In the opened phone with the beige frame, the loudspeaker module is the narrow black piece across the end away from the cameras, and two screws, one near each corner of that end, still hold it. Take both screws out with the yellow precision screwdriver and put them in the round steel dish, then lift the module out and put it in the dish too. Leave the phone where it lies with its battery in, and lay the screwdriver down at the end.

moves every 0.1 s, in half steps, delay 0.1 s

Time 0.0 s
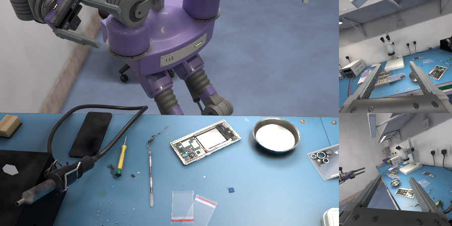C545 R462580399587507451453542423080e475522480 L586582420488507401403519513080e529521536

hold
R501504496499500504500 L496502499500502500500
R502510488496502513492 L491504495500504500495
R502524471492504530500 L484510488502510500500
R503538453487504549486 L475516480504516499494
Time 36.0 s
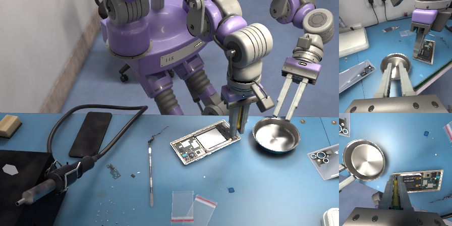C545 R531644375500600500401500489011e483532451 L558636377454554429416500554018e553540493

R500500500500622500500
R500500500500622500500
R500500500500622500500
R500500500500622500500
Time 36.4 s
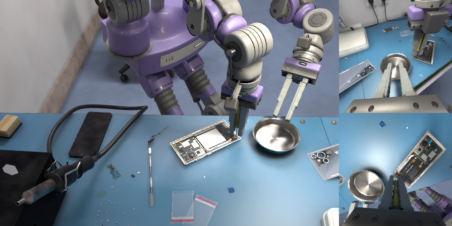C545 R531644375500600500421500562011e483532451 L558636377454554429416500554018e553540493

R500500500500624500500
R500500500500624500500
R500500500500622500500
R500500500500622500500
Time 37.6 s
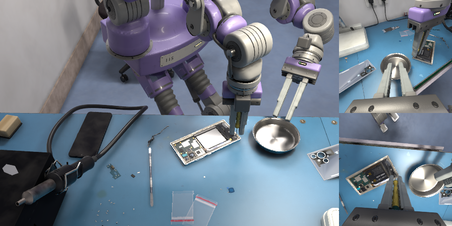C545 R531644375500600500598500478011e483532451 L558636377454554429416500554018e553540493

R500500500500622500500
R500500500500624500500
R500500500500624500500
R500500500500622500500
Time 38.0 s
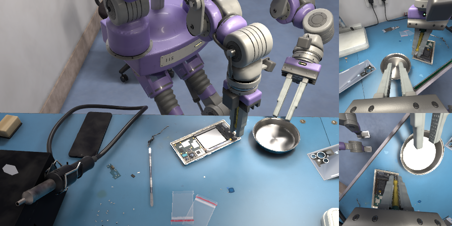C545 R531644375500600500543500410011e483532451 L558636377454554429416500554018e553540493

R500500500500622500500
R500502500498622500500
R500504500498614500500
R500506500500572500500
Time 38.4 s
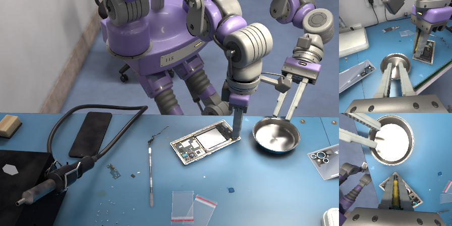C545 R531644375500600500456500410011e483532450 L558636377454554429416500554018e553540493

R500508500500520500500
R500506500500456500500
R500506500500404500500
R500506500500380500500
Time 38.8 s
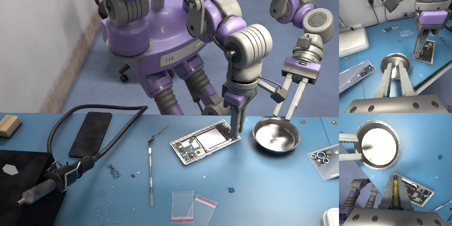C545 R531645375500600500440500420011e483532450 L558636377454554429416500554018e553540493

R500506500500376500500
R500506500500376500500
R500506500500376502500
R500506500500374502500
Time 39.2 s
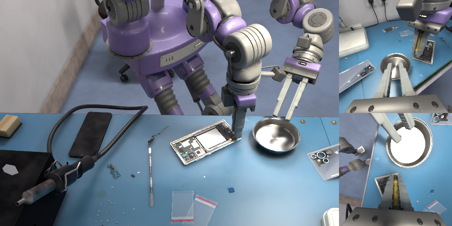C545 R531645375500600500523500403011e483532450 L558636377454554429416500554018e553540493

R500506500502374500500
R498506500502376500500
R498506500500376500500
R500506500500374500500
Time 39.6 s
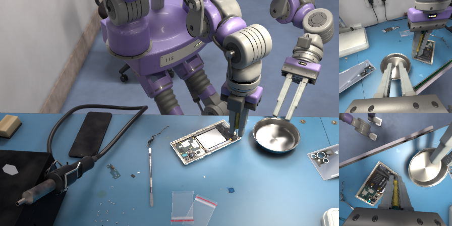C545 R531645375500600500591500458011e483532450 L558636377454554429416500554018e553540493

R500506500500374502500
R500506500500376502500
R500506498500376500500
R500506498500374500500
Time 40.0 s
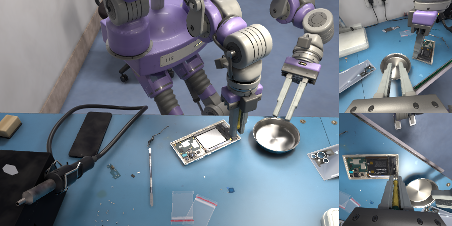C545 R531645375500600500589500545011e483532450 L558636377454554429416500554018e553540493

R500506498500374500500
R500506498500376500500
R500506498500376500500
R500506498500374500500
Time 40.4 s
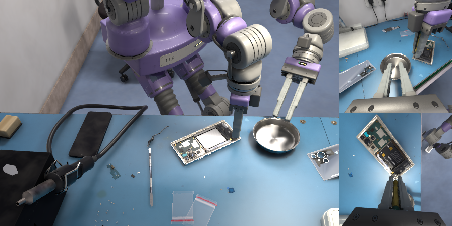C545 R531645375500600500520500598011e483532450 L558636377454554429416500554018e553540493

R500506500500374500500
R500506500500376500500
R500506500500376500500
R500506500500374500500
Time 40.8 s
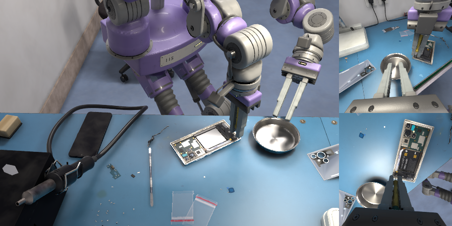C545 R531645375500600500436500577011e483532450 L558636377454554429416500554018e553540493

R500506500500374500500
R500506500500376500500
R500506500500384500500
R500506500500424500500
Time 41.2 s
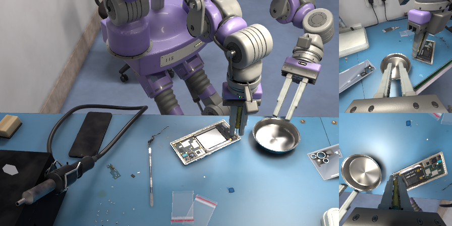C545 R531645375500600500401500487011e483532450 L558636377454554429416500554018e553540493

hold
hold
hold
R500500500
R500494500500506500500
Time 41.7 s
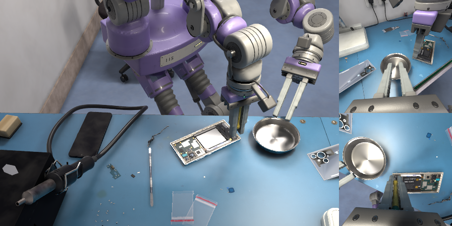C545 R531645375500600500406500466011e483532450 L558636377454554429416500554018e553540493

R500494500500548500500
R500498500500594500500
R500500500500616500500
R500500500500622500500
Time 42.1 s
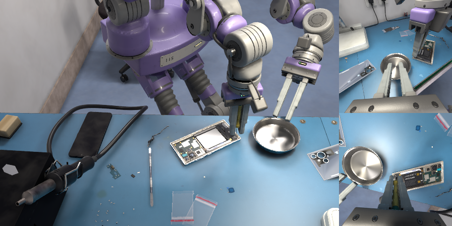C545 R531644375500600500400500500011e483532451 L558636377454554429416500554018e553540493

R500500500500622500500
R500500500500622500500
R500500500500622500500
R500500500500622500500
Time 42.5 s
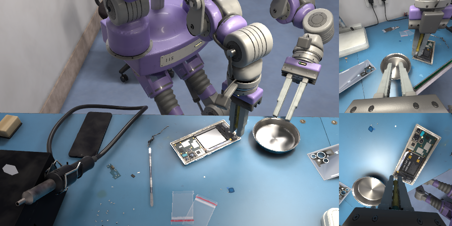C545 R531644375500600500437500578011e483532451 L558636377454554429416500554018e553540493

R500500500500622500500
R500500500500622500500
R500500500500622500500
R500500500500622500500
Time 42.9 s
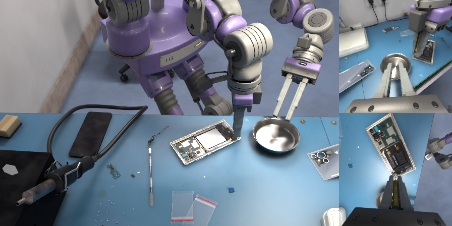C545 R531644375500600500522500598011e483532451 L558636377454554429416500554018e553540493

R500500500500622500500
R500500500500622500500
R500500500500624500500
R500500500500624500500
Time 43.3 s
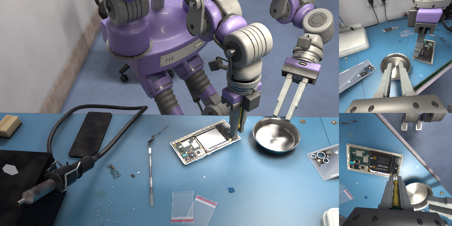C545 R531644375500600500590500544011e483532451 L558636377454554429416500554018e553540493

R500500500500622500500
R500500500500622500500
R500500500500622500500
R500500500500622500500
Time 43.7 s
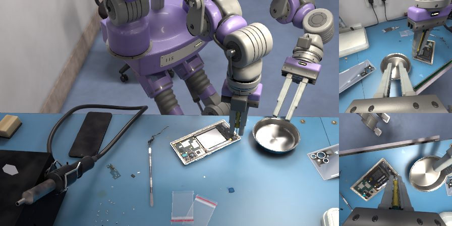C545 R531644375500600500590500456011e483532451 L558636377454554429416500554018e553540493

R500500500500622500500
R500500500500622500500
R500500500500622500500
R500500500498622500500
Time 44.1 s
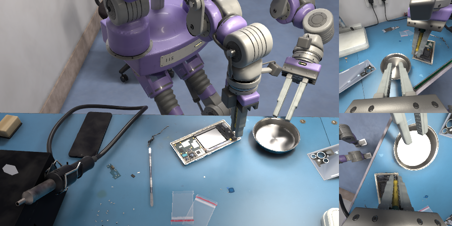C545 R531644375500600500522500402011e483532450 L558636377454554429416500554018e553540493

R500502500498622500500
R500504500500614500500
R500506500500574500500
R500508500500520500500
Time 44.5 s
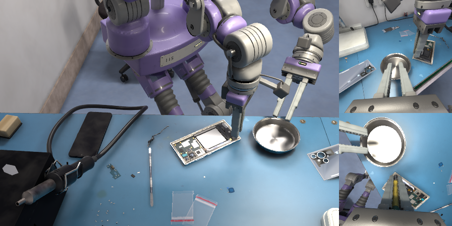C545 R531645375500600500439500421011e483532450 L558636377454554429416500554018e553540493

R500506500500454500500
R500506500500404500500
R500506500500382500500
R500506500500376500500
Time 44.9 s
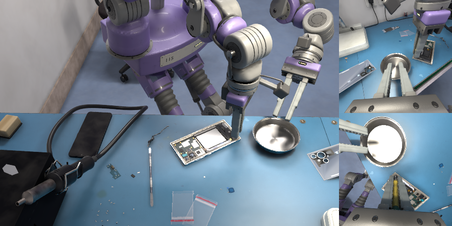C545 R531645375500600500458500409011e483532450 L558636377454554429416500554018e553540493

R500506500500374500500
R500506500500374502500
R500506500500376502500
R500506500502376502500
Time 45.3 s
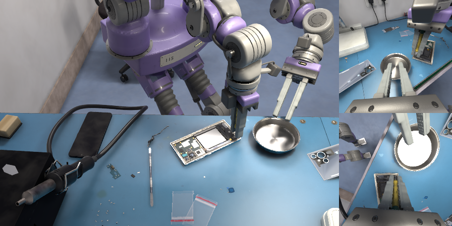C545 R531645375500600499545499411011e483532450 L558636377454554429416500554018e553540493

R498506500502376500500
R498506500500374500500
R498506500500374500500
R500506500500374502500
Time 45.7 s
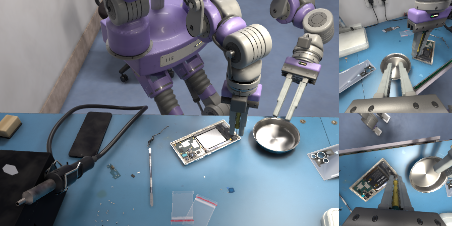C545 R531645375500600500598500479011e483532450 L558636377454554429416500554018e553540493

R500506498500376502500
R500506498500376500500
R500506498500374500500
R500506498500374500500
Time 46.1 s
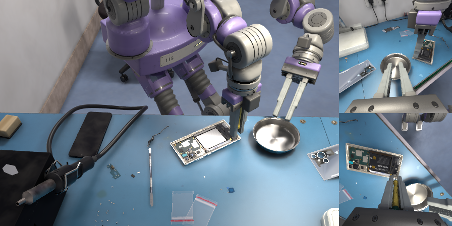C545 R531645375500600500577500564011e483532450 L558636377454554429416500554018e553540493

R500506498500376500500
R500506498500376500500
R500506498500374500500
R500506498500374500500
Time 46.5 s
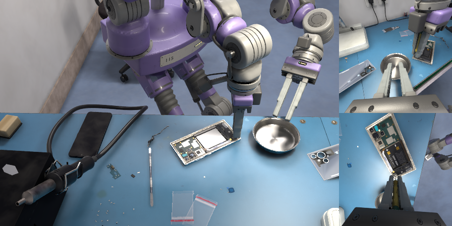C545 R531645375500600501487499599011e483532450 L558636377454554429416500554018e553540493

R500506498500376500500
R500506500498376500500
R500506500498374500500
R500506500500374500500
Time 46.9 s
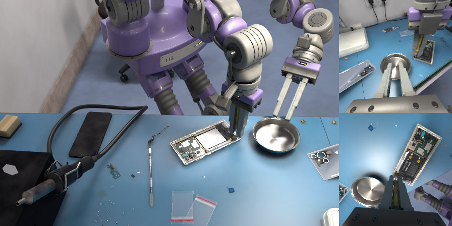C545 R531645375500600500421500561011e483532450 L558636377454554429416500554018e553540493

R500506500502376500500
R500506500502384500500
R500506500500424500500
R500506500500470500500
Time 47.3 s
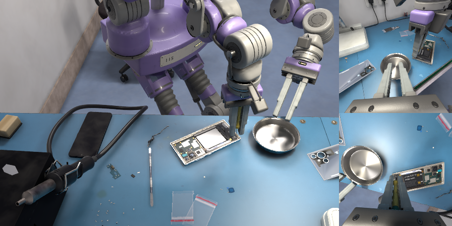C545 R531645375500600500403500478011e483532450 L558636377454554429416500554018e553540493

hold
hold
R500500500
R500496500500506500500
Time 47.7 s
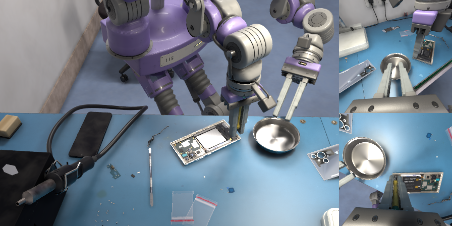C545 R531645375500600500406500466011e483532450 L558636377454554429416500554018e553540493

R500494500500548500500
R500496500500594500500
R500498500500616500500
R500500500500622500500
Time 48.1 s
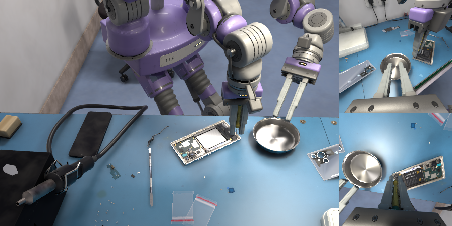C545 R531644375500600500401500511011e483532451 L558636377454554429416500554018e553540493

R500500500500622500500
R500500500500622500500
R500500500500622500500
R500500500500622500500
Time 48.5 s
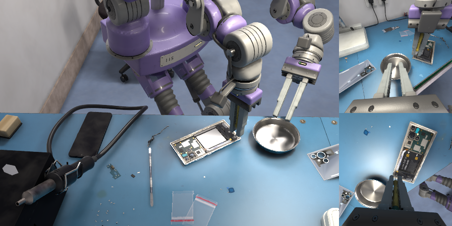C545 R531644375500600500446500584011e483532451 L558636377454554429416500554018e553540493

R500500500500622500500
R500500500500622500500
R500500500500622500500
R500500500500622500500
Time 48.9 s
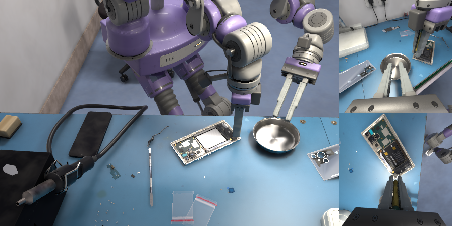C545 R531644375500600500533500595011e483532451 L558636377454554429416500554018e553540493

R500500500500624500500
R500500500500624500500
R500500500500622500500
R500500500500622500500
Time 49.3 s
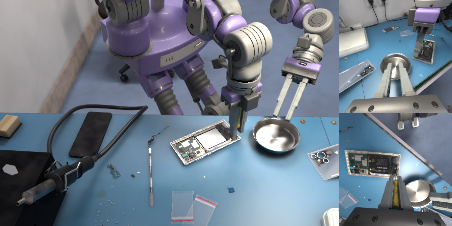C545 R531644375500600500594500533011e483532451 L558636377454554429416500554018e553540493

R500500500500622500500
R500500500500622500500
R500500500500622500500
R500500500500622500500
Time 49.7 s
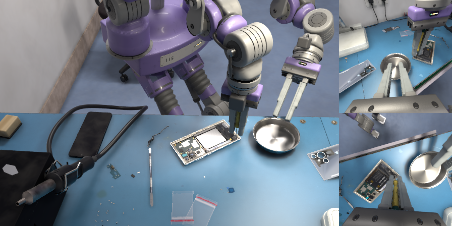C545 R531644375500600500585500447011e483532451 L558636377454554429416500554018e553540493

R500500500500622500500
R500500500500622500500
R500500500500622500500
R500500500498622500500
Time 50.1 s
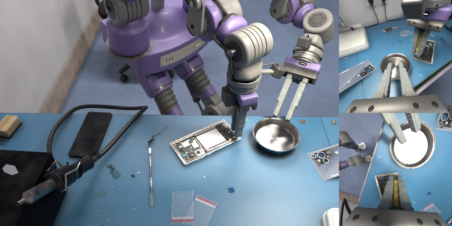C545 R531644375500600501511501401011e483532450 L558636377454554429416500554018e553540493

R500502500498624500500
R500504500500614500500
R500506500500572500500
R500506500500520500500
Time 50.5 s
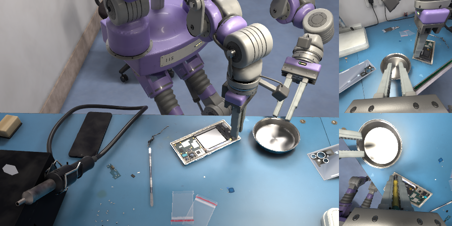C545 R531645375500600500434500425011e483532450 L558636377454554429416500554018e553540493

R500504500500456500500
R500504500500404500500
R500504500500380500500
R500504500500376500500
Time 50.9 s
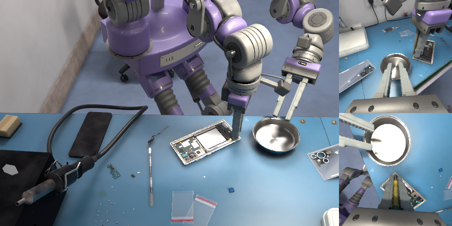C545 R531645375500600500468500405011e483532450 L558636377454554429416500554018e553540493

R500504500500376500500
R500504500500376500500
R500504500502376500500
R500504500502374502500
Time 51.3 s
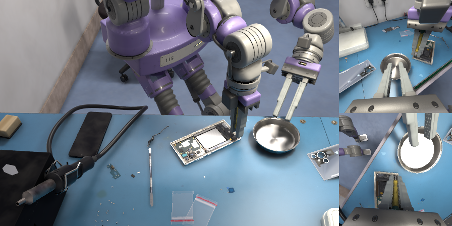C545 R531645375500600500554500416011e483532450 L558636377454554429416500554018e553540493

R498504500500374500500
R498504500500376500500
R498504500500376500500
R500504500500374502500
